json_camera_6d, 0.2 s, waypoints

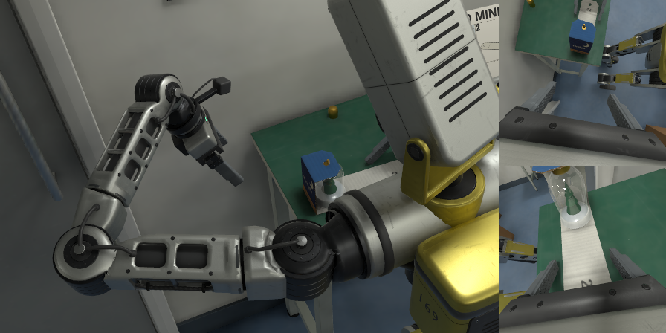R 288 18 1350, -63 67 38, -29 -66 69, 96. L -41 -13 1141, 51 50 70, 29 67 -69, 96. Base. Camera 1024, -12 -69 -71
{"right": {"position": [0.288, 0.018, 1.350], "rotation": [-0.720, -0.325, -0.613, -0.289, -0.663, 0.690], "gripper": 0.096}, "left": {"position": [-0.041, -0.013, 1.141], "rotation": [0.812, -0.552, -0.190, 0.292, 0.666, -0.687], "gripper": 0.096}, "base": [0.000, 0.000, 0.000]}

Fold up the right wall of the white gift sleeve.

{"right": {"position": [0.290, 0.022, 1.352], "rotation": [-0.724, -0.319, -0.612, -0.288, -0.667, 0.687], "gripper": 0.068}, "left": {"position": [-0.041, -0.013, 1.142], "rotation": [0.813, -0.552, -0.188, 0.292, 0.664, -0.688], "gripper": 0.097}, "base": [0.000, 0.000, 0.000]}
